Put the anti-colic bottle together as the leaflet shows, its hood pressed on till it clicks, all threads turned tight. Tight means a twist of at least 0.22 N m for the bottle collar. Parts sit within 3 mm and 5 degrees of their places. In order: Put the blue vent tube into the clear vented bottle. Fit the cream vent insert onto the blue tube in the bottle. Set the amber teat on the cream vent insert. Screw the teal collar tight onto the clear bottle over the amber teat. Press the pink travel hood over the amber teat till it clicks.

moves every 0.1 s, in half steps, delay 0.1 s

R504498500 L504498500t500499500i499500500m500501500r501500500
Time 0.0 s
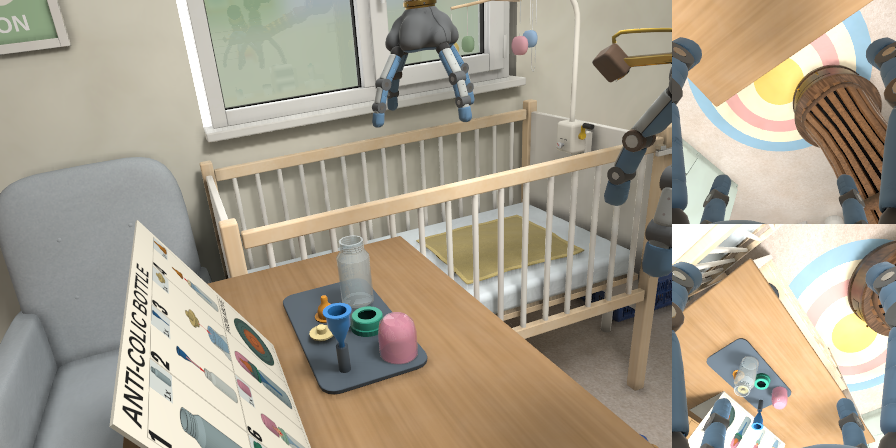C522 R537547503500600500549500413195t500390679i609500679m500609679r391500679e623443553 L582552357500600500451500587195t500610679i610500679m500390679r390500679e648522287

R499492490t500506500i494500500m500494500r506500500 L498504514498506504500t500494500i494500500m500506500r506500500e490486503
R489486473t500512500i489500500m500489500r511500500e475512493 L490514535493514511500t500489500i488500500m500512500r512500500e481480510
R478496452t500511500i489500500m500489500r511500500e457538493 L486522552490522515500t500489500i488500500m500512500r512500500e475486525
R470516435t500508500i489500500m500489500r511500500e436546484 L481528563490526517500t500491500i489500500m500511500r511500500e472494534
R463528424t500505500i489500500m500489500r511500500e423536467 L478530567490526517500t500494500i489500500m500511500r511500500e472496538
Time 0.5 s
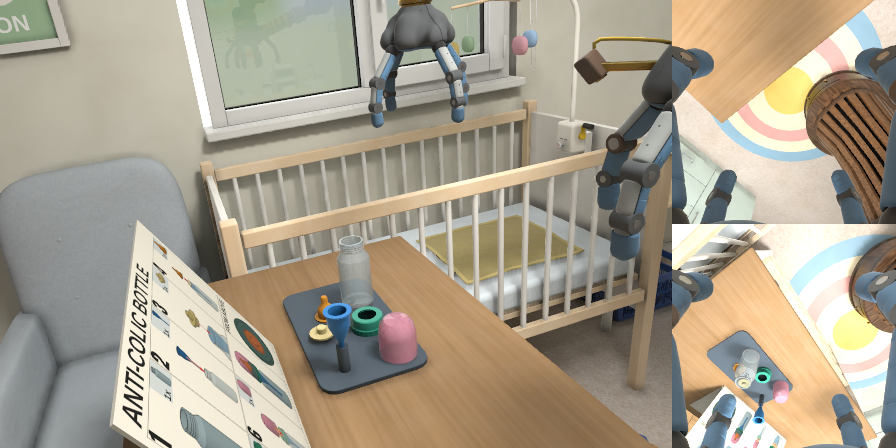C522 R534546495500600500549500413175t500402679i598500679m500597679r403500679e619446552 L579556366492600495462502593174t500597679i597500679m500403679r403500679e645520290

R462532418t500505500i489500500m500489500r511500500e420528457 L480530567488528520500t500495500i489500500m500511500r511500500e473496540
R462530416t500506500i489500500m500489500r511500500e422526453 L482530567488528520500t500494500i489500500m500511500r511500500e473496540
R464530418t500507500i489500500m500489500r511500500e425530451 L482530567488528520500t500493500i489500500m500511500r511500500e475496539
R464528420t500508500i489500500m500489500r511500500e427532448 L482528567491528521500t500492500i489500500m500511500r511500500e477498541
R462530418t500508500i489500500m500489500r511500500e429532444 L482528569491528521500t500492500i489500500m500511500r511500500e477498541
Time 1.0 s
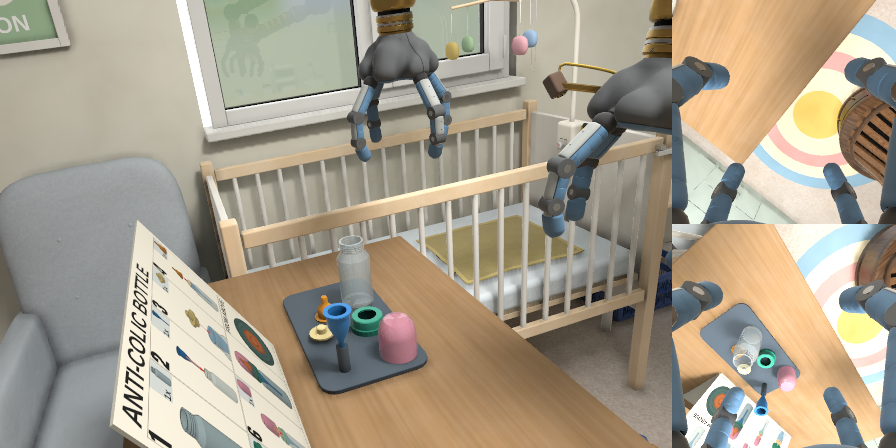C522 R522556473501600500549500413148t500412679i580500679m500580679r420500679e599454541 L572565385473595488487509599147t500587679i580500679m500420679r420500679e637518301

R462532418t500509500i489500500m500489500r511500500e432534440 L480530567488528520500t500491500i488500500m500512500r512500500e477496543
R462530418t500509500i489500500m500489500r511500500e436534437 L480530567488528520500t500491500i488500500m500512500r512500500e479498543
R462530418t500509500i488500500m500488500r512500500e440536435 L480530567490528519500t500491500i495500500m500505500r505500500e481498543
R462530420t500509500i488500500m500488500r512500500e441538433 L480530567490528519500t500491500i495500500m500505500r505500500e481500545
R462530418t500510500i488500500m500488500r512500500e445538428 L480530565490528519500t500489500e483500544
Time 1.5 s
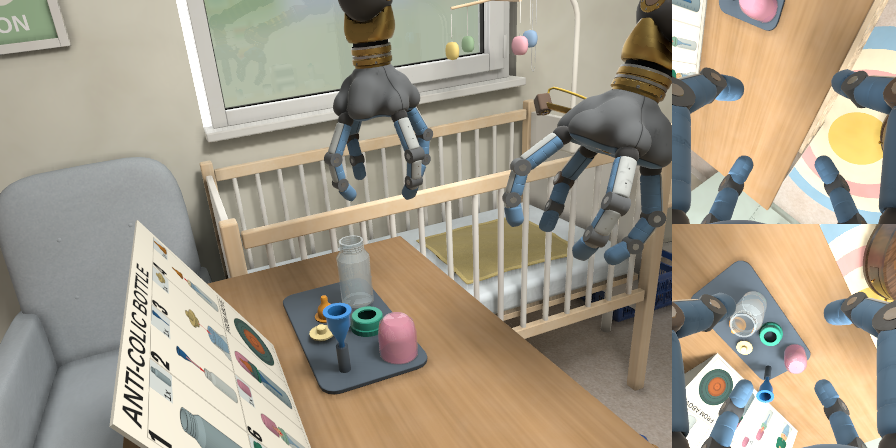C522 R510565450501600500549500413117t500427679i563500679m500563679r437500679e581462524 L564574404453587487511520597118t500573679i565500679m500435679r435500679e630517313

R462530418t500512500i487500500m500487500r513500500e449538426 L482530565490528519500t500499500e485500542
R464530418t500512500i487500500m500487500r513500500e452540423 L480530565488530520500t500489498i480500496m500520496r520500496e487502542
R462530420t500513500i487500500m500487500r513500500e456540421 L480530567488530520500t500497500i499500500m500501500r501500500e487504546
R462530420t500513499i488500499m500488499r512500499e460540416 L478532565490528519500t500491498i492500498m500508498r508500498e489504546
R462530420t500513499i494500499m500494499r506500499e463542412 L477532563490528519500t500501500i509500501m500491501r491500501e491504543
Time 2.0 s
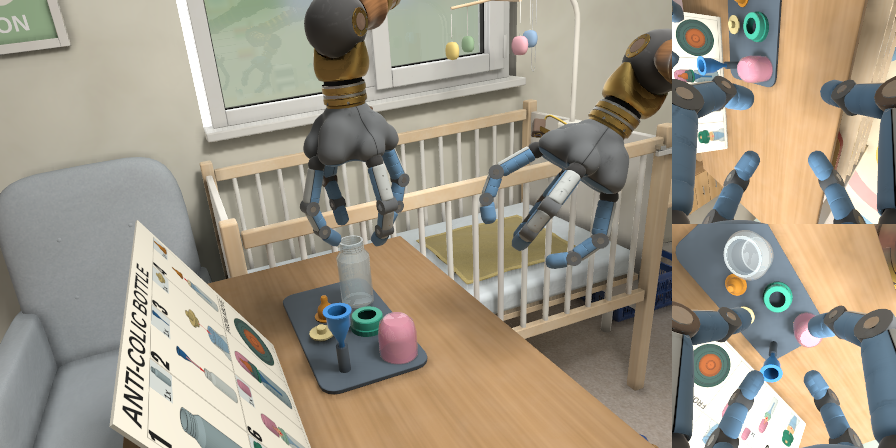C522 R499575427501600500549499413079t500446679i544500679m500544679r456500679e567472503 L557582423436576493532535588097t500561679i555500678m500445678r445500678e626516326

R464530422t500513500i496500500m500496500r504500500e469542413 L477534561491528521500i506500501m500494501e493506541
R467530427t500501500i498500500m500498500r502500500e476542416 L475534559491528521500e493508543
R473532443500500504500t500509496i482500493m500482493r518500493e481540428 L473534558488528520500t500501501e495510545
R481536458t500503500i499500500m500499500r501500500e487538443 L472534554490528517500e499510538
R489534475t500507498i492500497m500492497r508500497 L475534541492524515500e501510526
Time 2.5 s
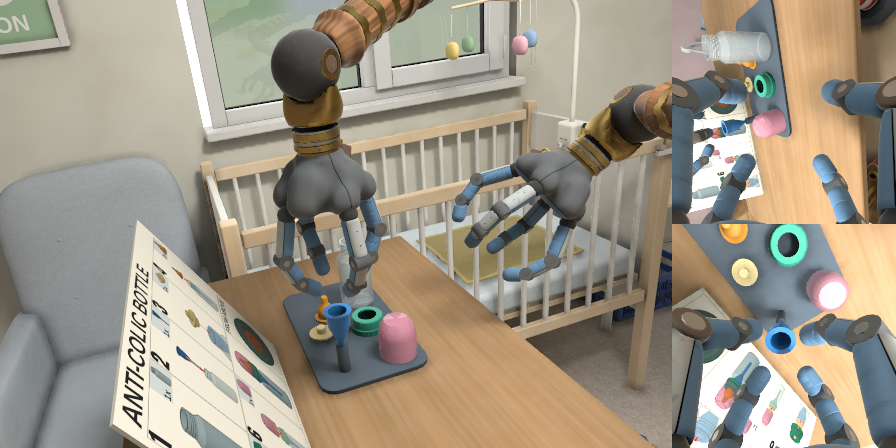C522 R489584408501600500549500413050t500461677i530500676m500530676r470500676e560482481 L548592441423563504546551573103t500562679i561500679m500439679r439500678e623518339

R497530488t500515494i482500491m500482491r518500491 L477530525494518513500e502512520
R502518496t500500501i506500502m500506502r494500502 L485518512497512508500
hold
R504498500
L502498498
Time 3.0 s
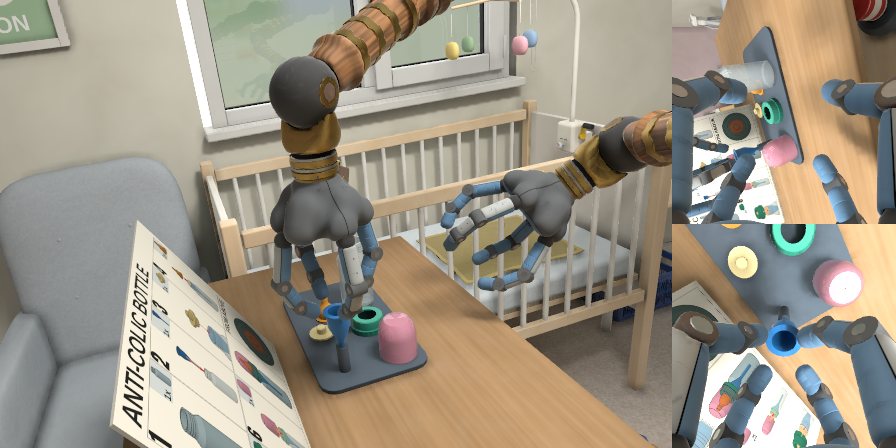C522 R488590406500600500549500413051t500464678i534500678m500534678r466500678e559487476 L544597446419557511550558564103t500562679i561500679m500439679r438500678e624520344

hold
hold
hold
R506494499 L504496498
hold
hold
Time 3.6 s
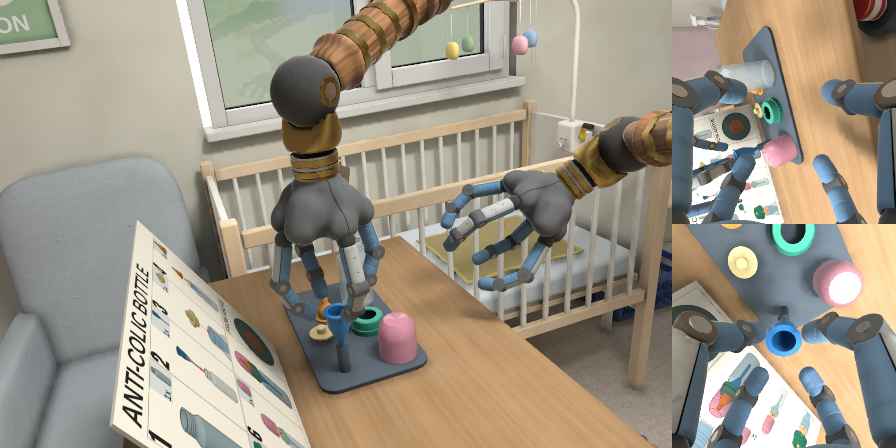C522 R488590406500600500549500413056t500462679i538500679m500538679r462500679e559486476 L544597446419557511550558565103t500562679i561500679m500439679r438500678e624520343

hold
R504508503
R507518507
R505522505
R504522502
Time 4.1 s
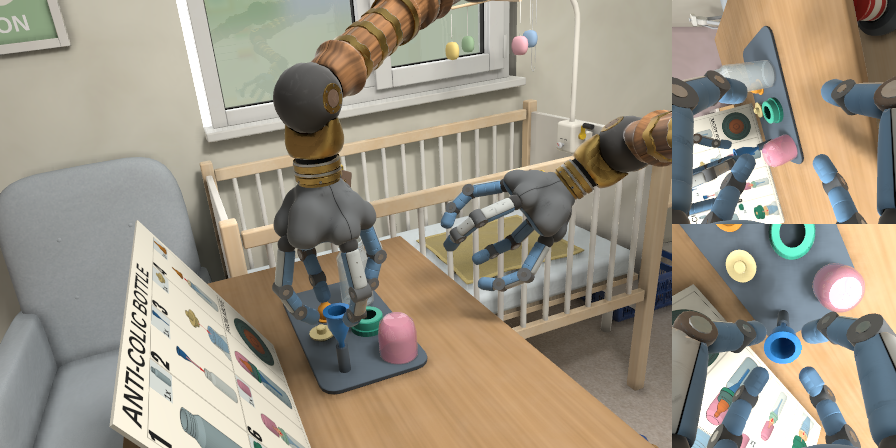C522 R488593407500600500549500413056t500462679i538500679m500538679r462500679e559488477 L544597446419557511550558565103t500562679i561500679m500439679r438500678e624520343

R504518500
R504512500
hold
R502500500
hold
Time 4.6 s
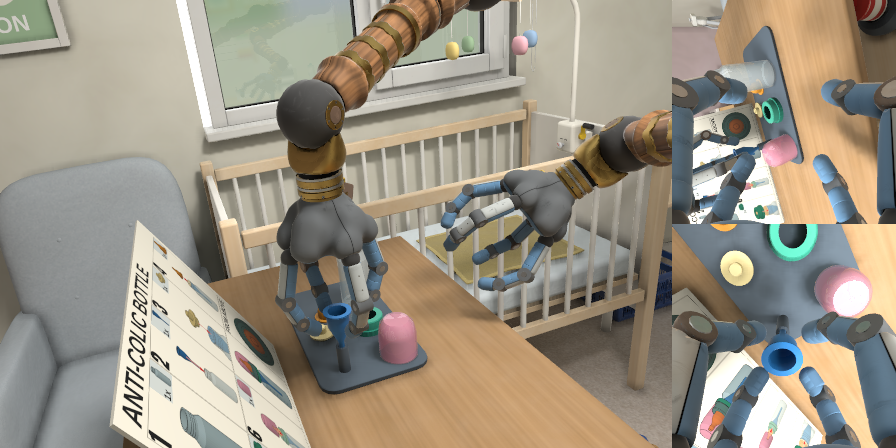C522 R488597407500600500549500413056t500462679i538500679m500538679r462500679e559491476 L544597446419557511550558565103t500562679i561500679m500439679r438500678e624520343

hold
Rt500502500i498500500m500498500r502500500
R504496500500502500500t500504500i496500500m500496500r504500500
Rt500504500i496500500m500495500r505500500
R504496500500498500500t500504500i495500500m500495500r505500500
Rt500504500i495500500m500495500r505500500
Rt500504500i495500500m500495500r505500500
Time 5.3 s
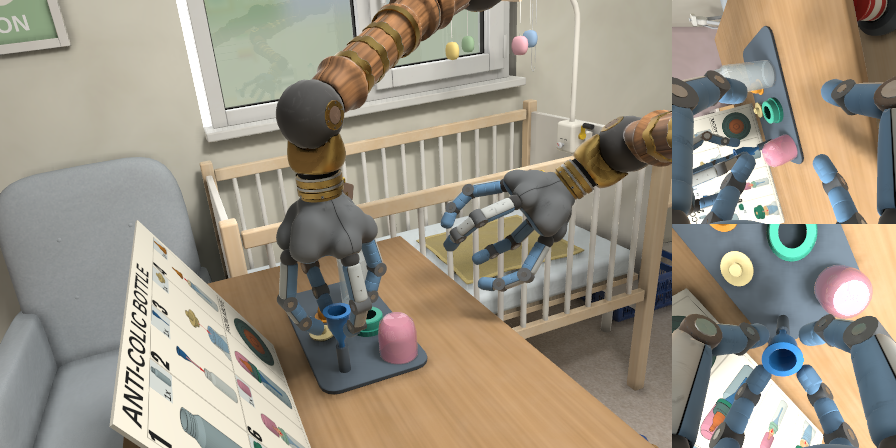C522 R488597407500600500549500413047t500467678i533500679m500533679r467500679e559491476 L544597446419557511550558565103t500562679i561500679m500439679r438500678e624520343

Rt500504500i495500500m500495500r505500500
Rt500504500i495500500m500495500r505500500
Rt500504500i495500500m500495500r505500500
Rt500504500i495500500m500495500r505500500
Rt500504500i495500500m500495500r505500500
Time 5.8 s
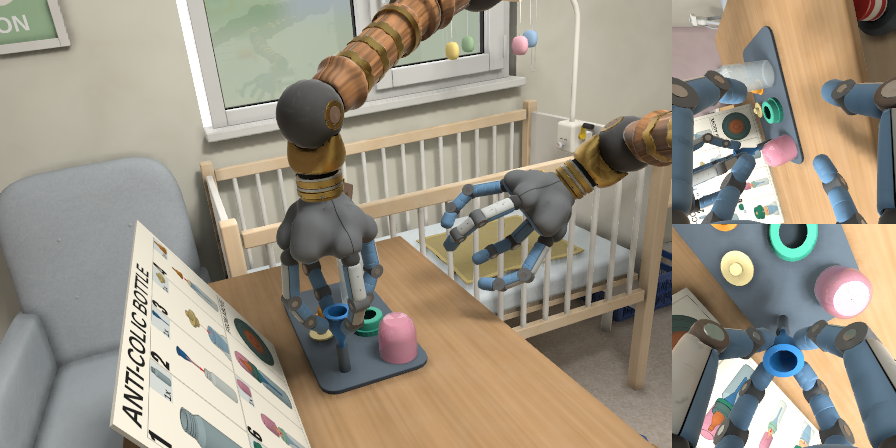C522 R488597407500600500550500413033t500473679i526500679m500526679r474500679e559491476 L544597446419557511550558565103t500562679i561500679m500439679r438500678e624520343

Rt500501500i498500499m500498499r503500499
R502494500t500503498i493500496m500493496r507500496
R502474500t500505497i491500495m500491495r509500495e499486494
R504448500500498500500r509500495
R504422500500496500500
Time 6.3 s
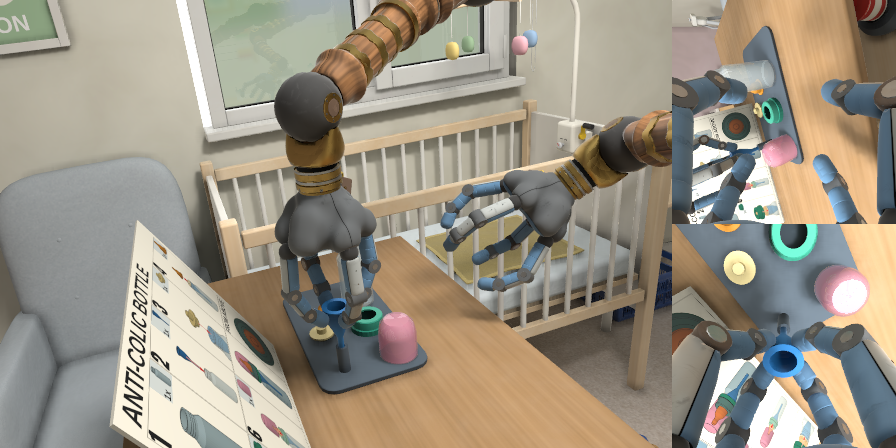C522 R488593407500600500550500413029t500475679i524500679m500523679r476500679e559489477 L544597446419557511550558565103t500562679i561500679m500439679r438500678e624520343

R505410505500494500500t500505497e501458512 Le500502502
R508416533500494500500e508456533
R511430561500496498500e512464549
R514448583500496498500e520472566
R515462591500494500500e523480570
